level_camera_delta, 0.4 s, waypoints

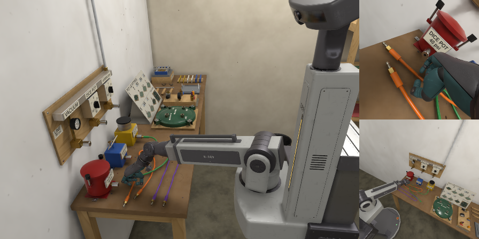R -280 916 1015, 0 100 -5, -100 0 -3, 7, tips 18 29 104, 18 67 105, 6 36 87, -9 32 79, -18 32 70. Base. Camera 925, -3 48 88, 100 6 0

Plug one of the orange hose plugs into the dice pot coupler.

R487481450503519500493t500503499i501496499m500500498r500499498l501500499 B500500500
